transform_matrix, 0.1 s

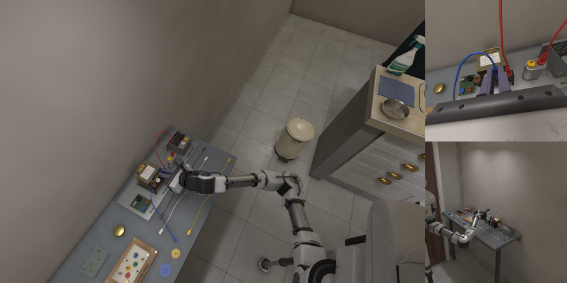R 849 -177 124, 86 -7 -50, -9 -100 -1, 10. Base. Camera 575 115 960, 15 -53 -84, -92 -38 7
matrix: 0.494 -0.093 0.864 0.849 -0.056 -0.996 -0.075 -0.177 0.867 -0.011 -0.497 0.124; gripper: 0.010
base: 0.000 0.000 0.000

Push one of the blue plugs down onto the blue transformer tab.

matrix: 0.494 -0.093 0.864 0.850 -0.056 -0.996 -0.075 -0.175 0.867 -0.011 -0.497 0.120; gripper: 0.000
